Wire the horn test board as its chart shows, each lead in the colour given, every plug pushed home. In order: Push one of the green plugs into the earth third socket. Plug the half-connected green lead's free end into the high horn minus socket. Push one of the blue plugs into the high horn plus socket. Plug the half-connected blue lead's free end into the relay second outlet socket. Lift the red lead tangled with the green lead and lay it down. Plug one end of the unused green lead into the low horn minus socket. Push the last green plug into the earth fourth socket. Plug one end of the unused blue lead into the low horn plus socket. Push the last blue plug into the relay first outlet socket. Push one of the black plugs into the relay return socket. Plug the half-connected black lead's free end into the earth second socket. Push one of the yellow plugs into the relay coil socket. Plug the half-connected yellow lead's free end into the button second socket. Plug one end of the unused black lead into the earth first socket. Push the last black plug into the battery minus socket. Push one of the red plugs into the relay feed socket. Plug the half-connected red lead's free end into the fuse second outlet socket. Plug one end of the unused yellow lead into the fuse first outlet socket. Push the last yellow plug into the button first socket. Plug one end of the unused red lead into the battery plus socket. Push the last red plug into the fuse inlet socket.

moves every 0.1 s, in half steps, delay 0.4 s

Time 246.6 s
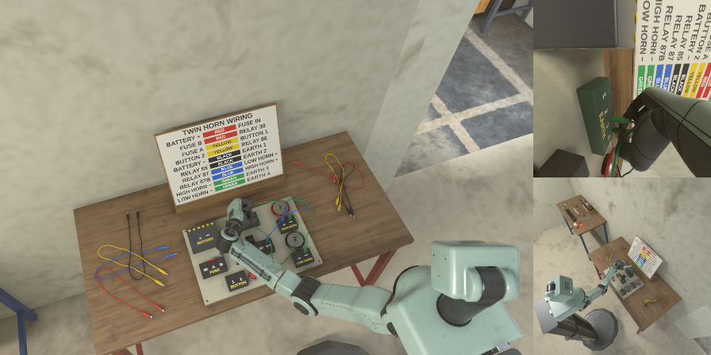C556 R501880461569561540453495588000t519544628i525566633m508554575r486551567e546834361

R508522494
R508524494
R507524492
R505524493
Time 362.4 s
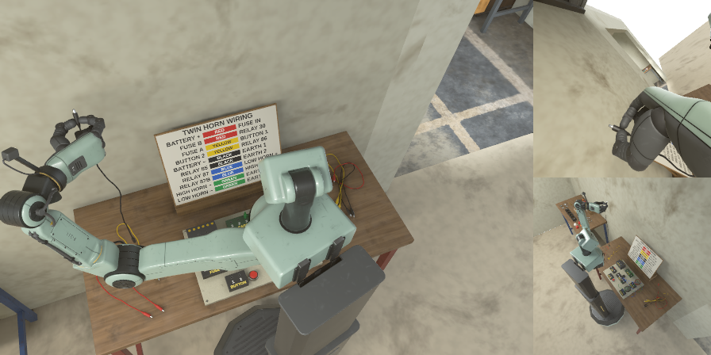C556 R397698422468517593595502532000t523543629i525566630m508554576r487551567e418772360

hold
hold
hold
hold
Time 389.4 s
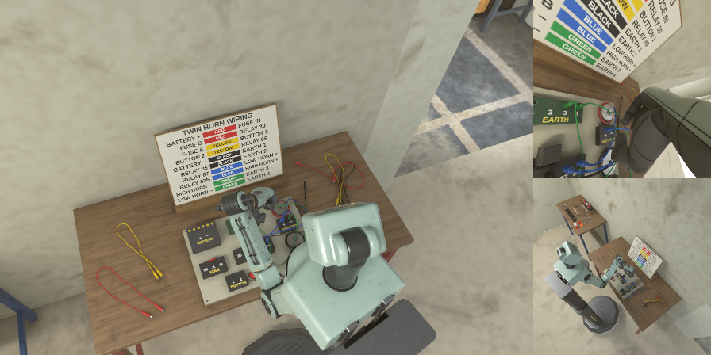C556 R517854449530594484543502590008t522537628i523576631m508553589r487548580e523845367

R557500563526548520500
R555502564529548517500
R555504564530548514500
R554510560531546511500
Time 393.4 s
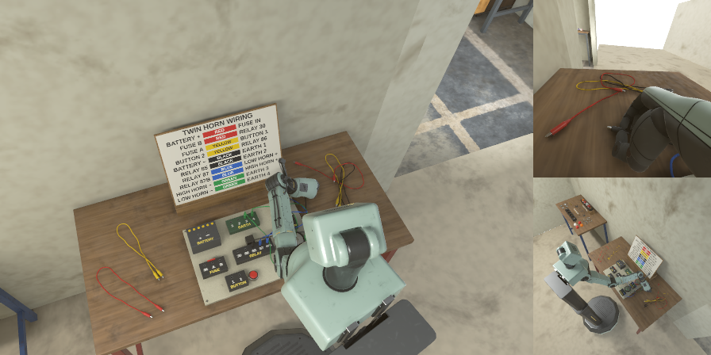C556 R557895502505588547599500489000t522542629i525566631m508553589r487548580e532836390

Rt500505498i501495498m500500496r500500497
R499500498m500500496r500500497
R499494498i501495498m500500496r500501497
R500488500t500504499m500500496r500501497
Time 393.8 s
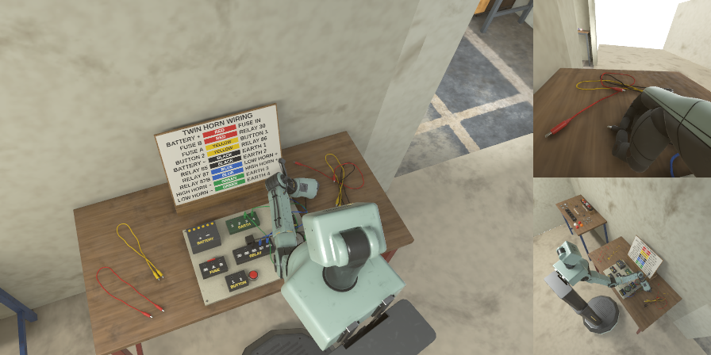C556 R557895502505588547599501489000t523542628i525566630m508553586r487548576e532836390

R500482500t500503499i500497499m500500496r500501497
R500476500t500502499i500498499r500501498
R500472500m500501500
R500470500m500500501r500500501
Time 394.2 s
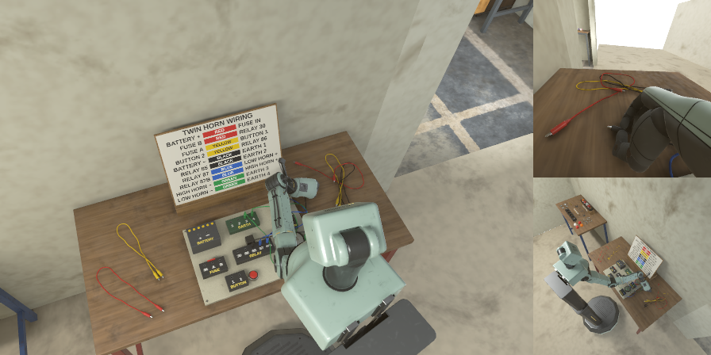C556 R557894502505588546599500489000t523542628i525565630m508553581r487549572e532836390

R502472499m500500502
R500478500
R500488500
hold
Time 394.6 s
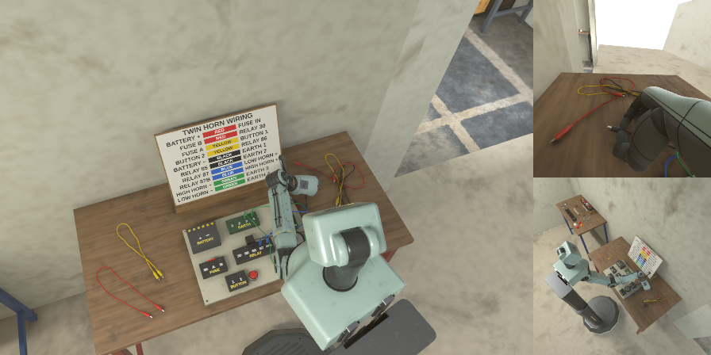C556 R557888502505588546599501489000t522542628i525566631m508553579r487550570e532836389

hold
hold
R500488496497494499500t501504499i501496498
R500474491493488499500m500500498r500501499
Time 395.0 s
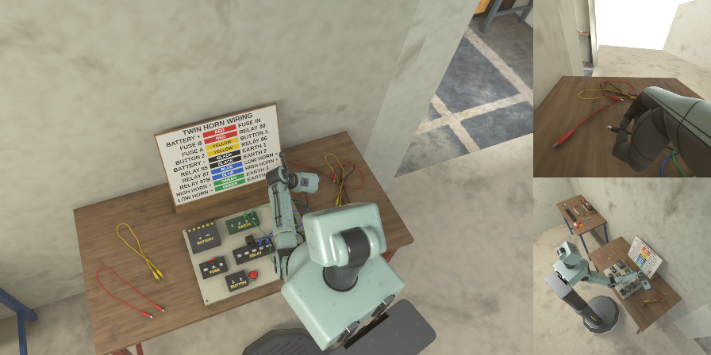C556 R557885502505588546599500489000t522542628i525566631m508553580r487550571e532836389

R502454483488476499500m500501497r500501498
R501436477484466499500t500505498r500501498
R501424472480460497500i501495498m500500498r500501498
R498418470479456495500t501506497i501494497m500500499
R488422464478452493500t501507497i501493496m500500499
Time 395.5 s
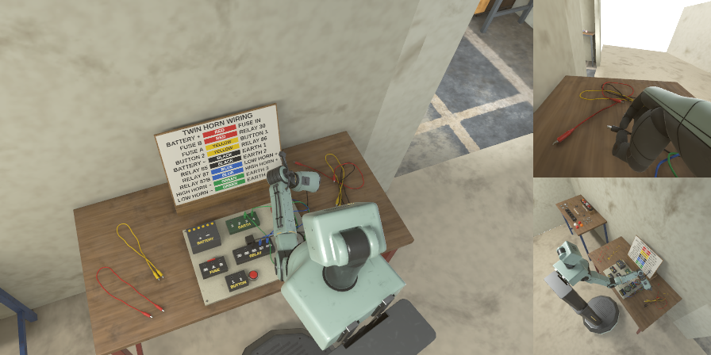C556 R557880500501591542600500499000t523542628i525566631m508553578r486551570e533838386

R475428461478450491500t501508496i501492495
R459436456477452490500t501509496i501491495
R446444452478452489500t501510496i502491495r500500499
R438450449481450485500
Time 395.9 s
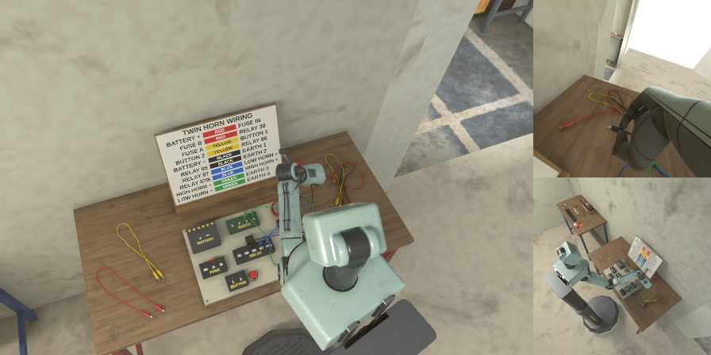C556 R556863492493596527595498532000t523543628i525565631m508554577r486552568e535840382

R435454448480450483500
R430464451482452482500
R423476456484452481500
R415490458487452480500
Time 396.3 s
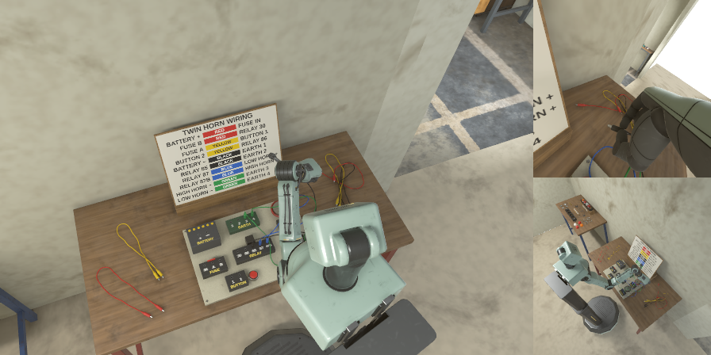C556 R545850481496599510577497564000t523543628i525566631m508554576r486552567e533841380

R410502461489452479500
R408508462489452479500
R411510463492452480500
R417522466495452478500t501508496i501491495m500500499
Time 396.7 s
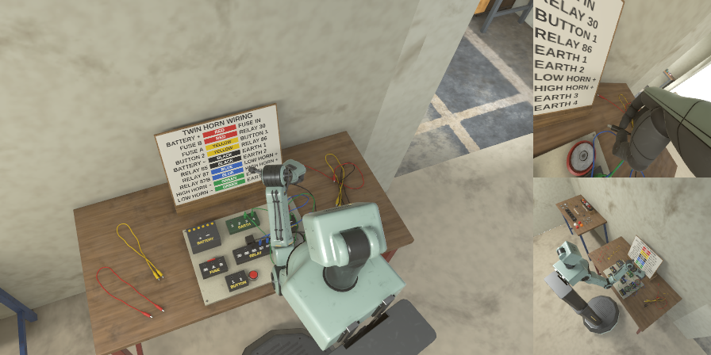C556 R530844470510600500548496588000t523543629i525566631m508554576r486552567e528842376

R423532473499452476500t501509495
R430544478500454473500t501508496
R436554481501456472500
R442560483505456475500t501509496
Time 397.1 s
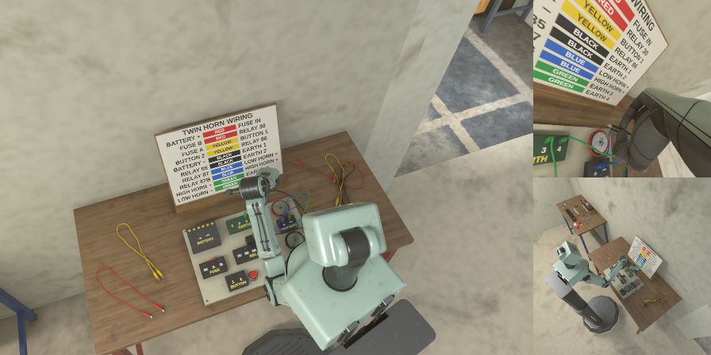C556 R511847462528596501512495599000t523543629i525566631m508554576r486552567e523845369

R443560482508456476500
R451558485508462480500
R462554488508470485500
R477548494506480490500
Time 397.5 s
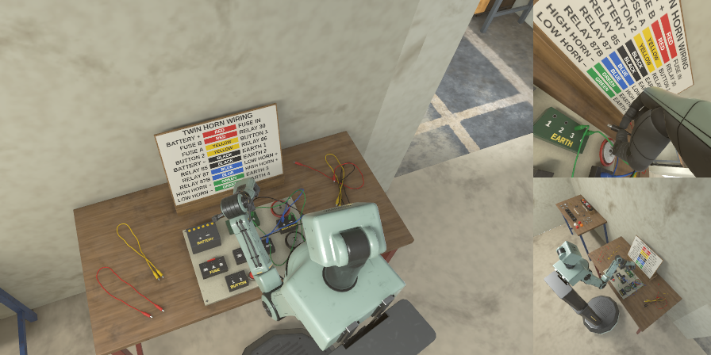C556 R498857458545588515477495597000t523543628i525566631m508554575r486552567e524848358

R487540498503490496500t501508496i502492495
R495534498500496500500t501507497i502493496
R499528498t500504498i501495498
R500522500
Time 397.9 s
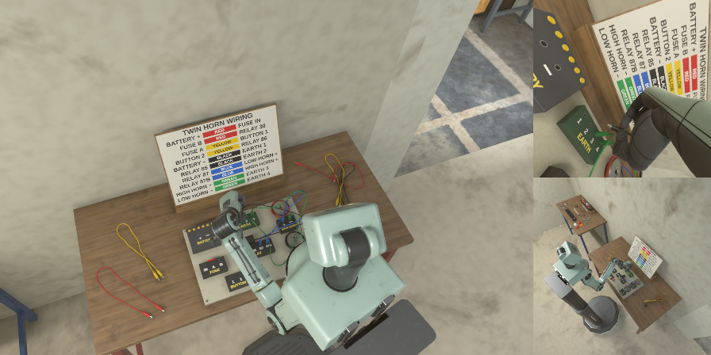C556 R489868456551580531454495589000t523543629i525566631m508554575r486552567e528849349

R500514500501500502500
R500506500
hold
hold
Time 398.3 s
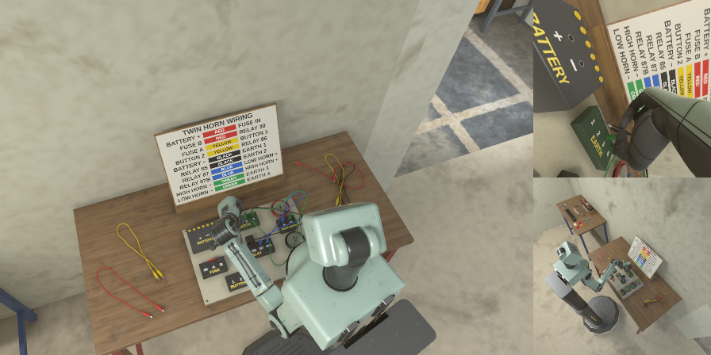C556 R489875456551580532453495588000t523543629i525566631m508554575r486552567e529850348

R503506505502500490500
R505512509505500484500
R503512510505500488500
R504510507
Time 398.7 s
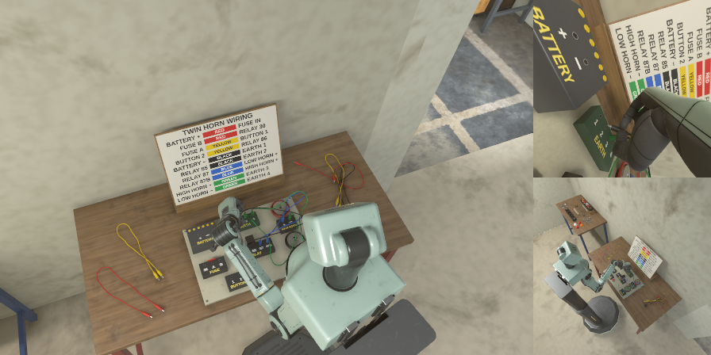C556 R489876456550580532453494588000t523543629i525565631m508554575r486552567e529850347

R503506505
R505506504
R503504505
R502504504
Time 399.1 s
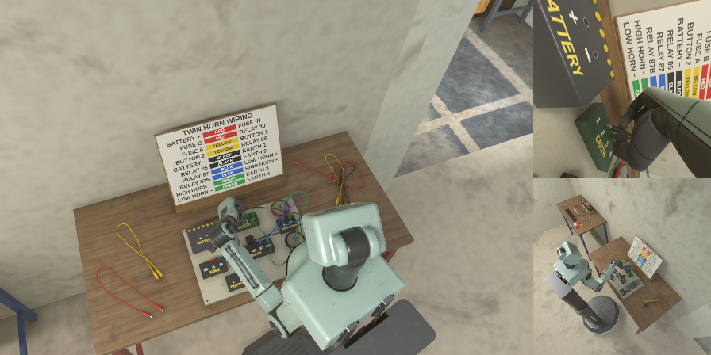C556 R490878458557575534453496588000t523543629i525565631m508554575r486552567e529849348

hold
R499502498499500498500
R495500496502500495500
R493500495506500490500
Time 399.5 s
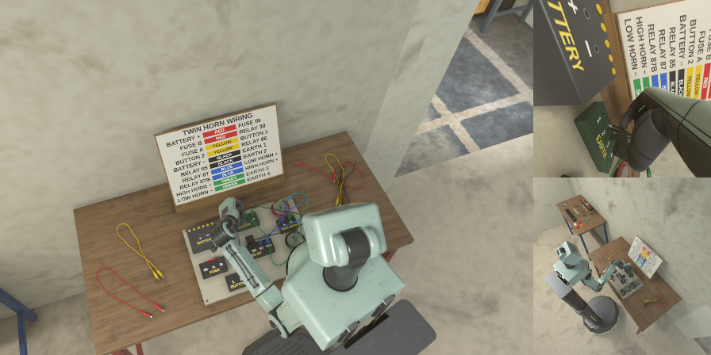C556 R490879459556575534453496588000t522543629i525565631m508554575r486552567e529849348

R490500494507500487500t501505498i501495497m500500501
R489500492505500488500t502506497i501494496
R489502492505502488500t502507497i501493496
R487502493507502487500t502508496
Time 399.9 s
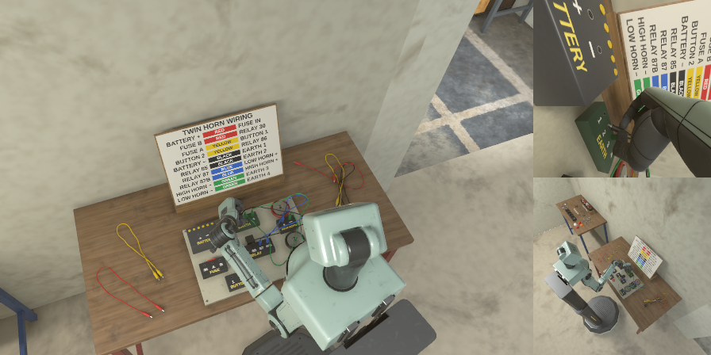C556 R490879458559572535453496588000t522543629i525565631m508554575r486552567e528849348

R488504495507500487500t502509496i502492495
R488504495505500488500i502491494
R491504496
R496504497501500497500i502490494m500500499
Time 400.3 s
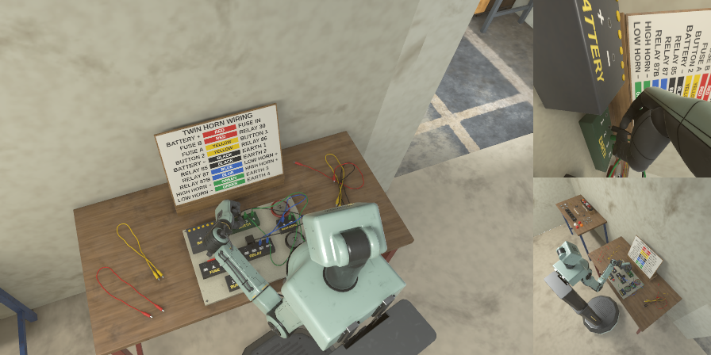C556 R488878457566565538453496588000t523543629i525565631m508554576r486552567e527849348

R499502498
hold
Rt502512494i502488493m500500501r500500501
Rt503519489i503482487
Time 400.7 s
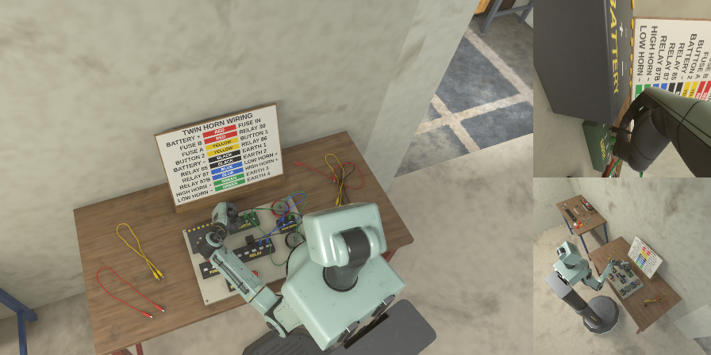C556 R487878456569560540453496588000t522543629i525566631m508554576r486552567e526849349

Rt504523486i504478484
R500504496t504524486i503476483
R502502495
R500502500501500497500m500500499r500500499
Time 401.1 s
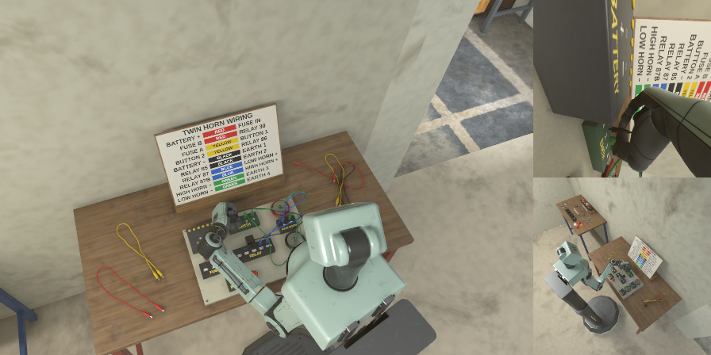C556 R487878456569560540453496588000t522543629i527566632m508554576r486552568e526849349

R500504504503500494500
R503506501503500492500
R505506497502500495500
R503506501
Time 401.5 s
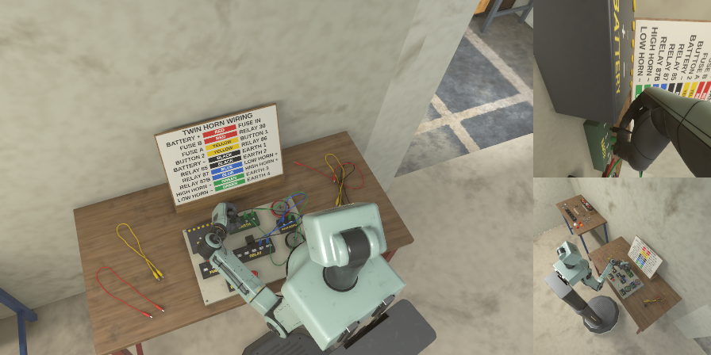C556 R487878456570559540453496588000t522544629i525566632m508554576r486552568e526849348

R500506504
R503506501498500501500
R504508495496500505500
R503508501497500506500
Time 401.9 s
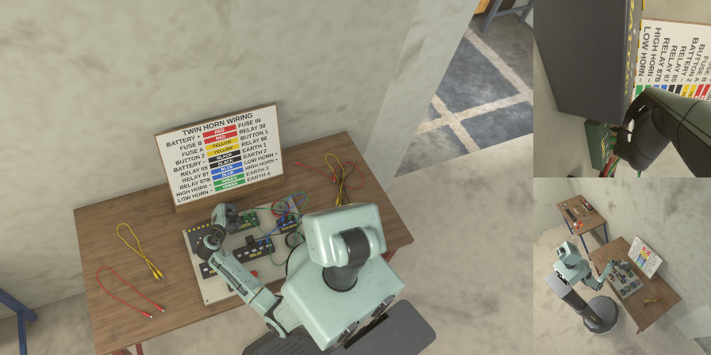C556 R487878456572556542452496588000t522544629i525566632m508554575r486552567e525849348

R500508504497500506500
R500506500
R503506496
R502506499
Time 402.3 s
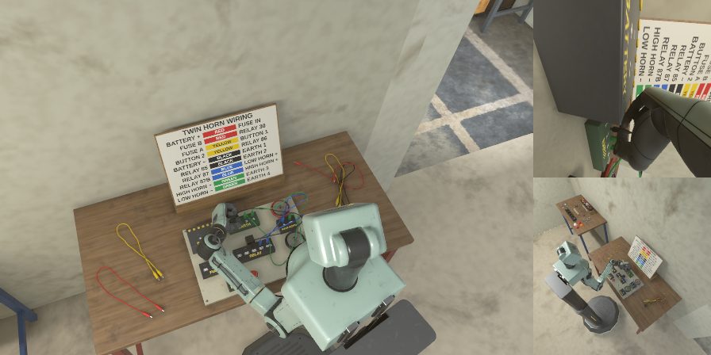C556 R487879456570558541453496588000t522544629i525566632m508554575r486552567e526849348

R499506503
hold
R502506499
hold
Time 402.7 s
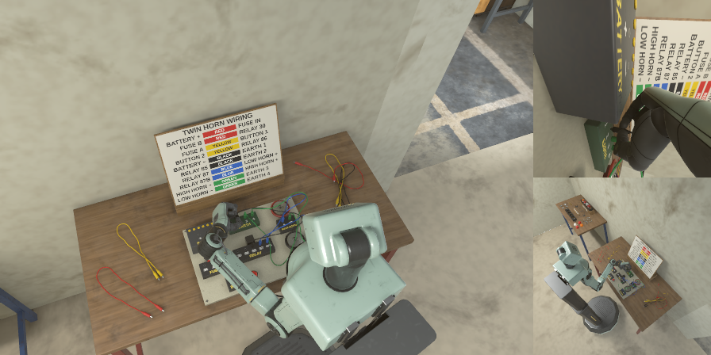C556 R487879456569560540453496588000t522544629i525566632m508554575r486552567e526849348

hold
R501510497
R501512497t506523486i506476481
R503516496
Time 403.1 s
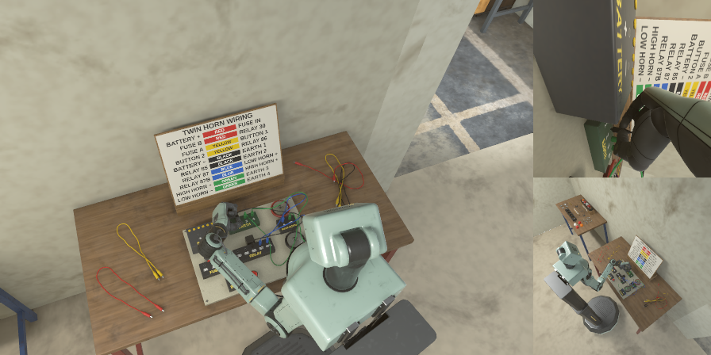C556 R487879456569560540453496588000t522544629i525566632m508554575r486552567e526849348

R503516496
R504516498
R504516498
R502518499
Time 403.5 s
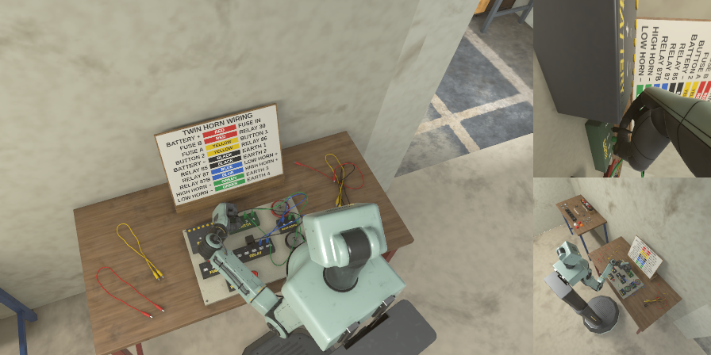C556 R487880456569560540453495588000t522544629i524566632m508554575r486552567e526849348

R499520498
Rt504523486i506476482
R500520496
hold
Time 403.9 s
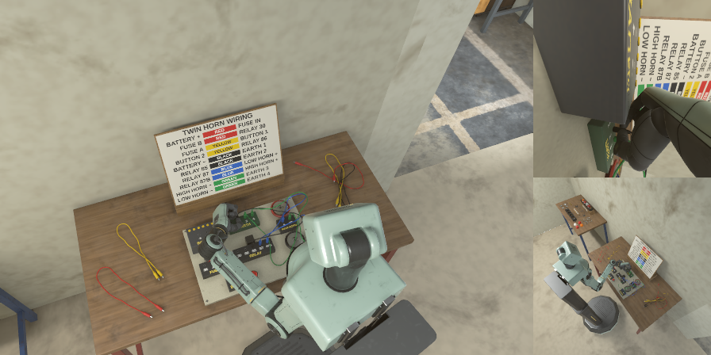C556 R487880456569560541453495588000t522544628i524566632m508554575r486552567e526849348

R501520497
hold
hold
R502508499
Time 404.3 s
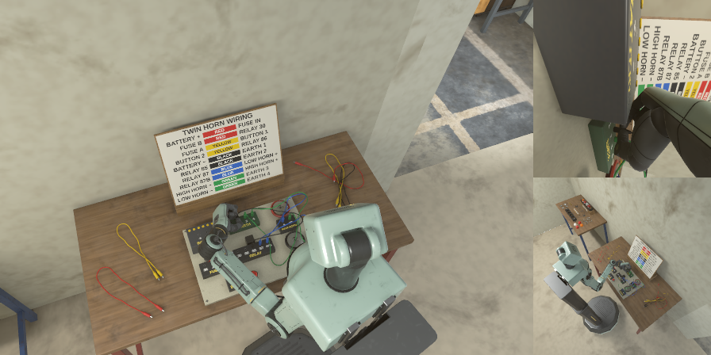C556 R487881456569560541453495588000t520544628i524567632m508554575r486552567e526849348

R502500499
R500498500
R500496500
Rt505521488i505477484
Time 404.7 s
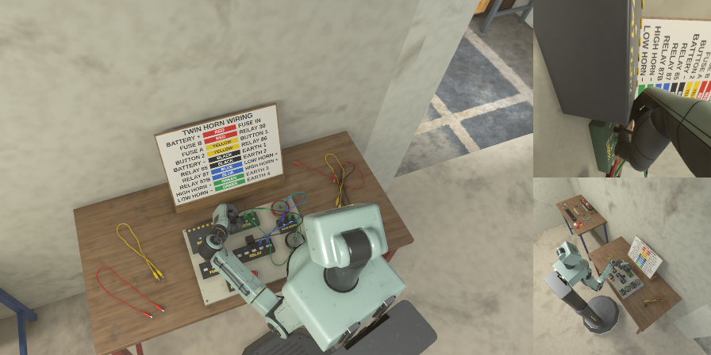C556 R487881456569560540453495588000t520544628i524567632m508554575r486552567e526849348

Rt505521487
Rt505523486i506476482
hold
Rt503518490i504481487
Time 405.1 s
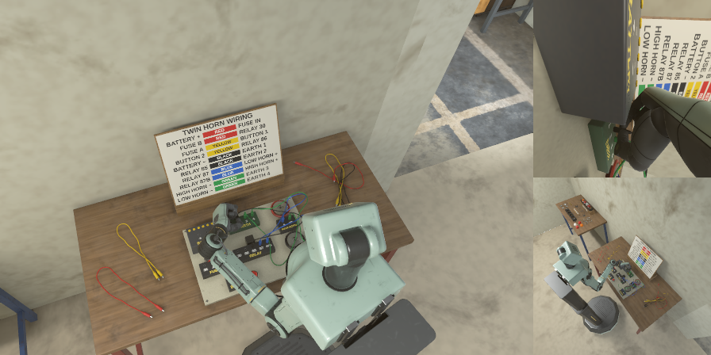C556 R487880456569560540453496588000t521544629i524566632m508554575r486552567e526849348

R499502498t501506497i501493496
R500504500t500499500i501500500
Ri500501500
R502504499t501499500
Rt501499500i500501500
R500502500t500496500i499503500
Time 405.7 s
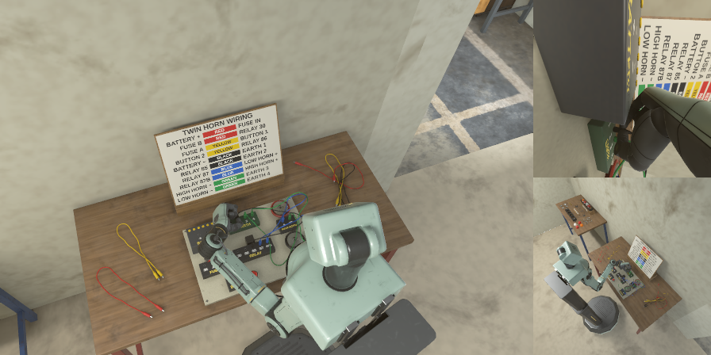C556 R487880456569560540453496588000t521544629i524566632m508554575r486552567e526849348

R497498499t500493500i499508499m500499504r500499504
R494492497t501492500i499510498m500499507r500497507
R488478495497500504500t501496500i499506498m500500507r500497508
R485466492497500506500t501500500i500501499m500500507r500498507
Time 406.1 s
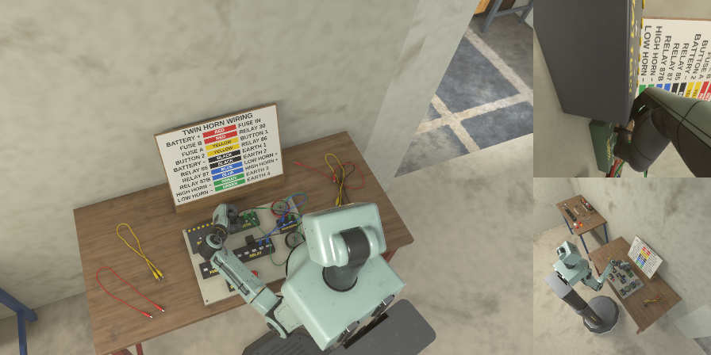C556 R487881456569560540453496588000t521542629i525568633m508554575r486552567e526849348

R481454490495500512500m500500507r500500505
R480446488491500514500r500500503
R484454490493500513500r500500502
R491470496496500509500m500500501
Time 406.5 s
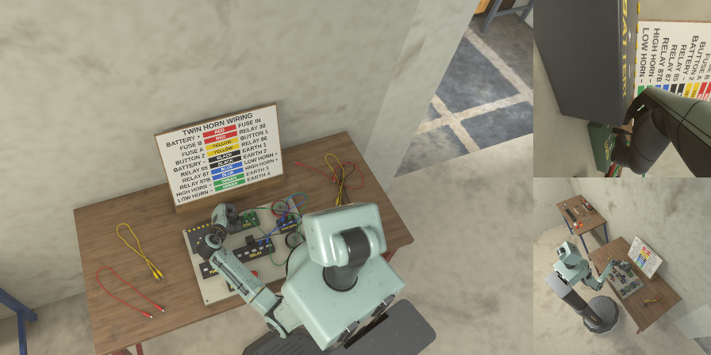C556 R485878455568562540453496588011t522535629i523577631m508553583r487549575e525849349

R495486498
R498496501498500501500
R500500500
hold
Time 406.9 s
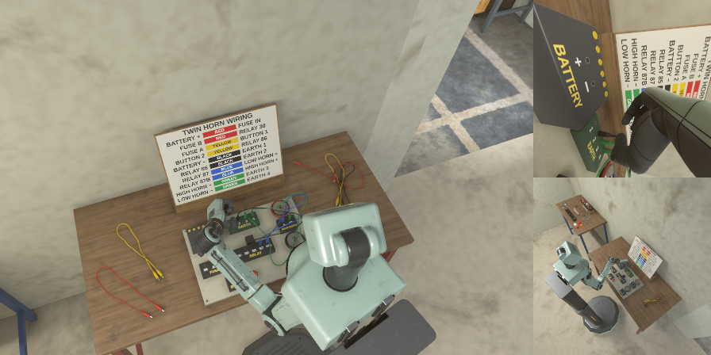C556 R481868452562569537452496588009t522536628i524576630m508553589r487548579e524849350

hold
R500492500
R500480500
R502464499499500503500
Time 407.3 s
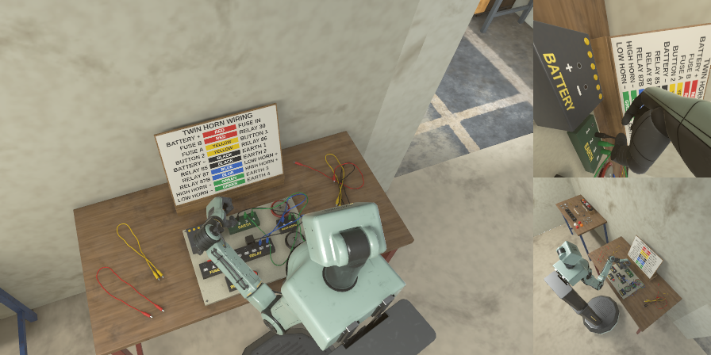C556 R481867452561570536452496588009t522536628i524576630m508553589r487548580e523849350

R504452495497500508500
R505446488490500516500
R509444482486500525500
R512448476482500534500
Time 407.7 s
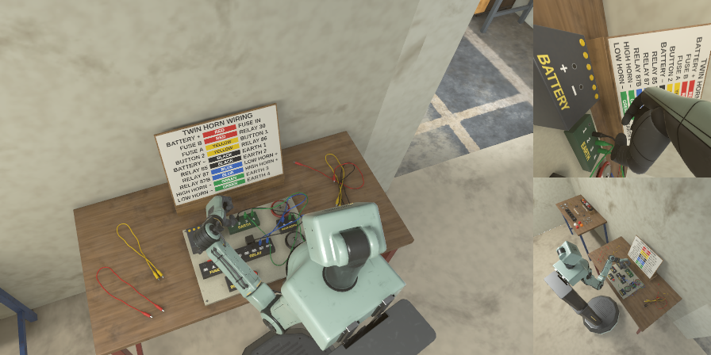C556 R481863452561571536452496588009t522536628i524576630m508553589r487548580e523848351

R515456472477498539500
R514462470479498538500
R511468474482500534500
R509478482486500525500
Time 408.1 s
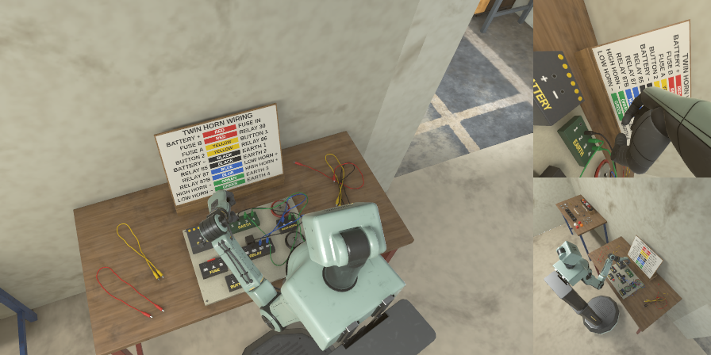C556 R482852448546584529453496588009t522536628i524576630m508553589r487548580e523848353

R506488490489500514500
R502496495
R499498498498500501500
hold
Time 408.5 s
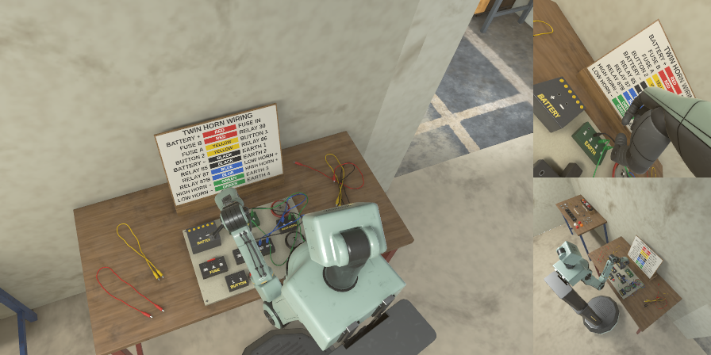C556 R484845442523596517452496588009t522536628i524576630m508553589r487548580e525848356

R500500500
hold
B500500497
B500500491
B500500484
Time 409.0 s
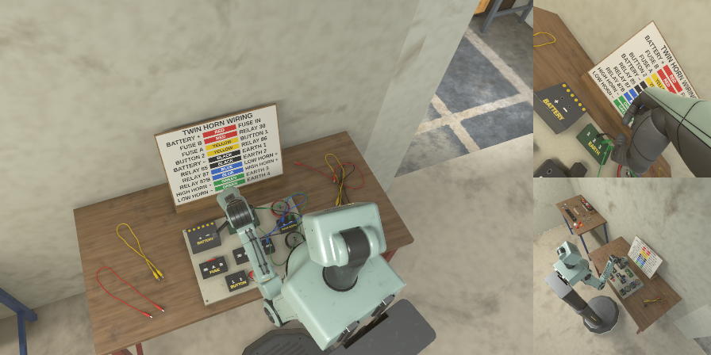C556 R484844441521597515452496588009t522536628i524576630m508553589r487548580e525848356

B500500478
R503500501 B500500472
B500500466
B500500461
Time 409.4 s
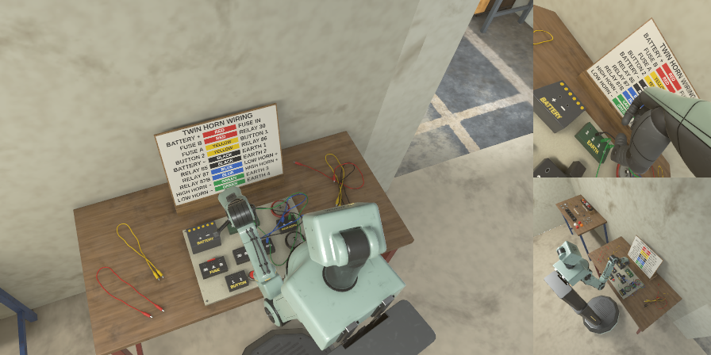C556 R487844443521597515454497589009t522536628i524576630m508553589r487548580e526848357

B500500456
B500500451
B500500446
B500500443
